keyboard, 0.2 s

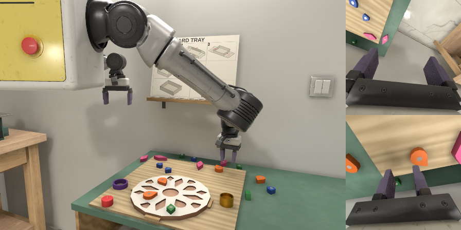R 250 365 965, 1 100 2, -90 0 44, 37. L -242 125 1010, 0 100 0, -100 0 6, 94. Base. Camera 1290, 0 18 98, 100 -1 0

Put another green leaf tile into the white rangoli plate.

R> d33 f10 w25 k1 q7
